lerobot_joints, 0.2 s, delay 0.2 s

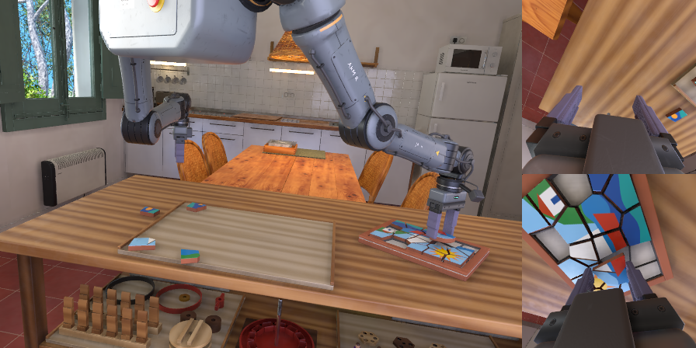R joints 34 11 15 46 -2 -82 -84, 584 -422 65, -1 0 -100, 93 -37 -1, 60. L joints 5 4 35 97 3 -104 -72, 390 494 133, 0 0 -100, -57 -82 0, 94. Torso joints 596. Base. Camera -488 -644 423, 75 62 -23, 65 -76 7
{"right_j1.pos": 33.8, "right_j2.pos": 10.5, "right_j3.pos": 14.9, "right_j4.pos": 46.1, "right_j5.pos": -2.3, "right_j6.pos": -81.7, "right_j7.pos": -84.4, "right_grip.pos": 64, "left_j1.pos": 5.3, "left_j2.pos": 4.2, "left_j3.pos": 34.5, "left_j4.pos": 97.1, "left_j5.pos": 2.5, "left_j6.pos": -103.9, "left_j7.pos": -71.7, "left_grip.pos": 100, "t1.pos": 595.7, "forward.pos": 0.0, "left.pos": 0.0, "turn_left.pos": 0.0}

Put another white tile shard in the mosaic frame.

{"right_j1.pos": 37.6, "right_j2.pos": 11.5, "right_j3.pos": 14.4, "right_j4.pos": 39.1, "right_j5.pos": -2.1, "right_j6.pos": -78.2, "right_j7.pos": -84.1, "right_grip.pos": 59, "left_j1.pos": 5.3, "left_j2.pos": 4.2, "left_j3.pos": 34.5, "left_j4.pos": 97.0, "left_j5.pos": 2.5, "left_j6.pos": -104.0, "left_j7.pos": -71.7, "left_grip.pos": 100, "t1.pos": 595.8, "forward.pos": 0.2, "left.pos": 0.1, "turn_left.pos": 0.0}
